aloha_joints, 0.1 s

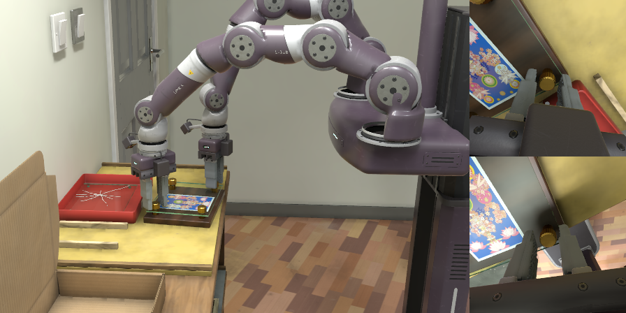R joints -16 37 35 85 0 23 -144, 438 -80 60, -1 0 -100, -35 -94 1, 31. L joints -13 62 18 52 0 47 143, 571 68 60, -1 0 -100, 77 64 0, 31. Torso joints 755. Base. Camera 347 1361 613, 3 -95 -32, -100 -3 1
[-0.233, 1.088, 0.318, 0.916, -0.002, 0.825, 2.499, 0.33, -0.281, 0.643, 0.616, 1.486, -0.001, 0.404, -2.507, 0.33, 0.755, 0.000, 0.000, 0.000]

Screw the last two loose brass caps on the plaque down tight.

[-0.235, 1.092, 0.316, 0.913, -0.008, 0.832, 2.689, 0.33, -0.284, 0.644, 0.616, 1.484, -0.012, 0.406, -2.679, 0.33, 0.755, 0.000, 0.000, 0.000]
